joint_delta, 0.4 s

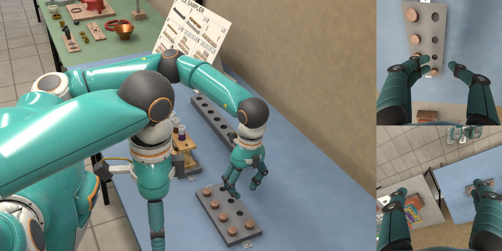R joints 38 147 11 107 -30 95 119, 328 -293 344, 0 0 -100, 0 100 0, 126, tips 0 -75 146, 12 74 147, -12 74 147. L joints 118 37 -80 74 -78 89 79, 555 16 93, -3 -2 -100, 96 29 -3, 35, tips 0 27 145, 12 -26 146, -12 -25 147. Torso joints 411. Base. Camera 336 -743 856, 8 81 -58, 99 -11 -1

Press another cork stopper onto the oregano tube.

R500500500500501500500500 L496382489376484482488501t500500500i500500500m500500499 B500500500
